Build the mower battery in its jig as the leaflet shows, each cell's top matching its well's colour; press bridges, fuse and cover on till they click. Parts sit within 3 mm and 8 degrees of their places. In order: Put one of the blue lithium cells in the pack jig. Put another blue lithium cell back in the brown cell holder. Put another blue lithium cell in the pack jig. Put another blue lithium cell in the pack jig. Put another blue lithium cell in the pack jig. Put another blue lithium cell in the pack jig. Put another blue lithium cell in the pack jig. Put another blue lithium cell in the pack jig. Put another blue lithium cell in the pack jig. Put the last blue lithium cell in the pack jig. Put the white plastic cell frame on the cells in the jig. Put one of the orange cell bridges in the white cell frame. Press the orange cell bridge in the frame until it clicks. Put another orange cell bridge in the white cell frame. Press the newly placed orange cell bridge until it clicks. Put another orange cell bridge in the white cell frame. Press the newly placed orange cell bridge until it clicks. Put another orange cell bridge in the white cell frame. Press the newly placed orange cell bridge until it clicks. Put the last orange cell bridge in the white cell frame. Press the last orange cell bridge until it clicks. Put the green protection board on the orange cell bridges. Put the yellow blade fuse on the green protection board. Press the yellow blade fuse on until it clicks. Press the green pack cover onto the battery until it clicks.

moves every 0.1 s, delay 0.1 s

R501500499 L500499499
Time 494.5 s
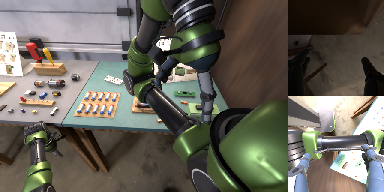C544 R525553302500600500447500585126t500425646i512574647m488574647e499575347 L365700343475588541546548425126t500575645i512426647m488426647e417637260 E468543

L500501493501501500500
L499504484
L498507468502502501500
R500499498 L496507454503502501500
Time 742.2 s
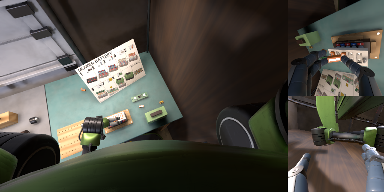C569 R561629232503401487510513401126t500425646i512574647m488574647e566614176 L458698286545585527411545506033t500521647i512468647m488474648e445635184 E493568

L489495510505542516500
L490495510505542517500
L490496509505542517500
L491498507504542518500
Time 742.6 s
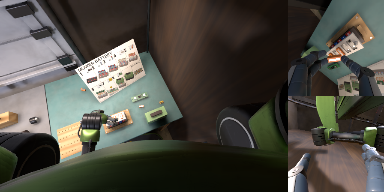C569 R561629231503401487510513401126t500425646i512574647m488574647e566614176 L455696288538592511419527552033t500521647i512468647m488474648e447637187 E493568

L492500506504541518500
L493502505504541518500
L495504504504539516500
L496503503503528512500
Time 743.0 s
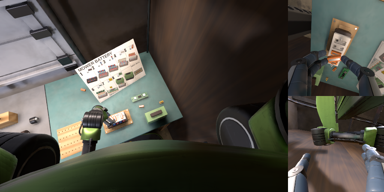C569 R561629231503401487510513401126t500425646i512574647m488574647e566614176 L452697290520598501450510586033t500521647i512468647m488474648e445638188 E493568

hold
L499501501
L500501500500501500500
hold
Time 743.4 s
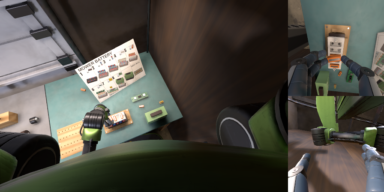C569 R561629232503401487510513401126t500425646i512574647m488574647e566614176 L451697290512599500466504594033t500521647i512468647m488474648e444638188 E493568

hold
hold
L499502502500511505500
L499504503501520509500
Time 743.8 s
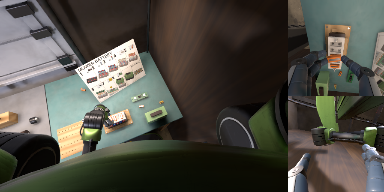C569 R561629232503401487510513401126t500425646i512574647m488574647e566614176 L451697290512599500466505594033t500521647i512468647m488474648e444638188 E493568

L499511503502521509500
L499515502501514506500
L499513501
L500507501
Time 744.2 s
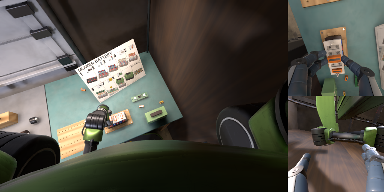C569 R561629231503401487510513401126t500425646i512574647m488574647e566614176 L450701291503600499487501599033t500521647i512468647m488474648e443638188 E493568

hold
hold
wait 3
L501503500500500501500
L501506500499499501500
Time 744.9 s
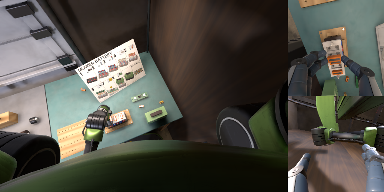C569 R561629231503401487510513401126t500425646i512574647m488574647e566614176 L450702291502600499487501599033t500521647i512468647m488474648e443638188 E493568

L501508500
L501507500499500501500
L501507500
L500507500
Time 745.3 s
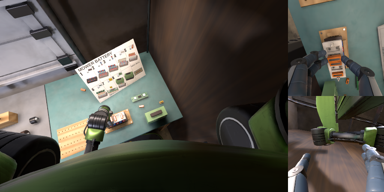C569 R561629232503401487510513401126t500425646i512574647m488574647e566614176 L450704290501600498487502599033t500521647i512468647m488474648e441639189 E493568

L500505501
hold
hold
Lt500497499m500506499
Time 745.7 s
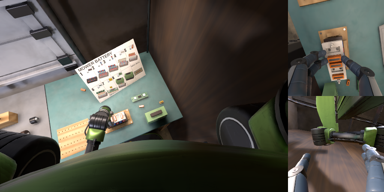C569 R561629232503401487510513401126t500425646i512574647m488574647e566614176 L450706290501600498487502599033t500521647i512468647m488474648e441639189 E493568

L500500501t500499500m500502500
Lt500501500i500499500m500499500
Lt500502500i500497500m500498500
Lt500504500i500496500m500497500
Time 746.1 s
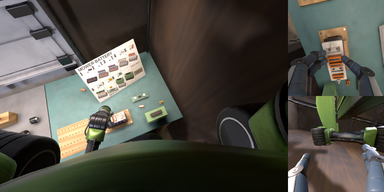C569 R561629232503401487510513401126t500425646i512574647m488574647e566614176 L451706290501600498487502599035t500522647i512467647m488472648e441639189 E493568

Lt500505500i500495500m500496500
Lt500511499i500495500m500496499
Lt500508499i500498500m500498499
Li500502500m500500499
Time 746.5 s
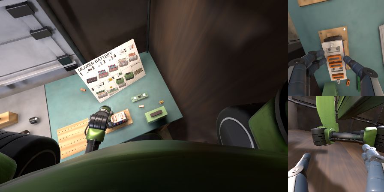C569 R561629231503401487510513401126t500425646i512574647m488574647e566614176 L451706290501600498487502599047t500529646i512462647m488468648e441639189 E493568

Li500505500
Li500507500
Li500505500
L500498500
